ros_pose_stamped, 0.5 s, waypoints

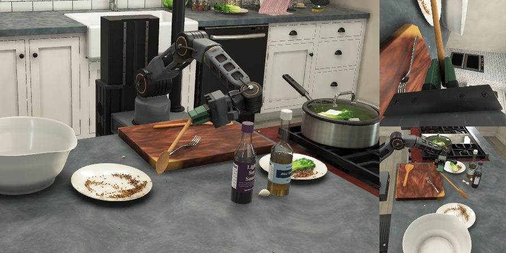R 583 -127 1070, -25 -91 -32, 3 -34 94, 11. Camera 2032 -1020 1638, -81 49 -33, 50 86 5
pose: {position: {x: 0.5829, y: -0.1272, z: 1.0703}, orientation: {x: 0.810, y: -0.059, z: -0.114, w: 0.572}}
gripper: {position: 0.0114}

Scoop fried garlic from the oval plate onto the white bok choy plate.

pose: {position: {x: 0.6097, y: -0.1751, z: 1.0281}, orientation: {x: 0.807, y: -0.117, z: -0.130, w: 0.563}}
gripper: {position: 0.0000}
